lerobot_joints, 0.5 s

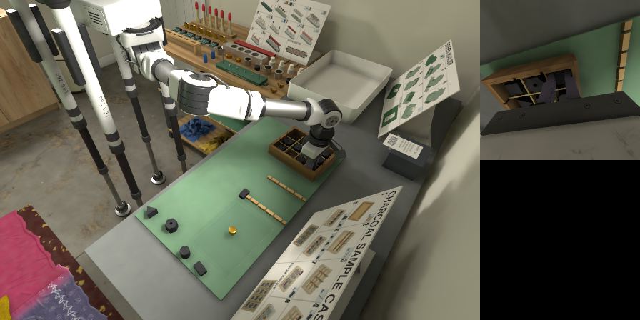R joints 26 99 -107 74 -77 76 55, 849 99 835, 0 0 -100, -16 -99 0, 19. Torso joints 610. Base. Camera 995 -563 1526, -38 58 -72, 82 56 2
{"j1.pos": 26.1, "j2.pos": 98.6, "j3.pos": -106.8, "j4.pos": 74.2, "j5.pos": -77.1, "j6.pos": 76.5, "j7.pos": 54.8, "grip.pos": 17, "t1.pos": 610.3, "forward.pos": 0.0, "left.pos": 0.0, "turn_left.pos": 0.0}

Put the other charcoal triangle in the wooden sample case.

{"j1.pos": 26.2, "j2.pos": 99.4, "j3.pos": -106.3, "j4.pos": 74.4, "j5.pos": -76.5, "j6.pos": 77.1, "j7.pos": 54.8, "grip.pos": 31, "t1.pos": 610.4, "forward.pos": -0.2, "left.pos": 0.0, "turn_left.pos": 0.0}
